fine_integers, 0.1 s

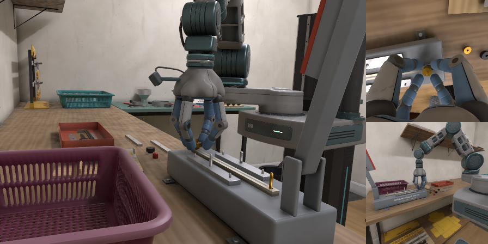R 481 125 88, 0 0 -100, -90 -43 0, 28, tips 0 -24 157, 24 0 157, 0 23 158, -24 0 157. Camera 871 664 230, -54 -83 -15, -84 54 3
48147,12479,8753,-26583,16727,15,2824,0,-2374,15722,2356,0,15719,0,2350,15751,-2366,0,15719

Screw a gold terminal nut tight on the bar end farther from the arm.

48157,12477,8748,-26557,16767,14,1942,0,-1974,15722,1956,0,15719,0,1850,15751,-1966,0,15719
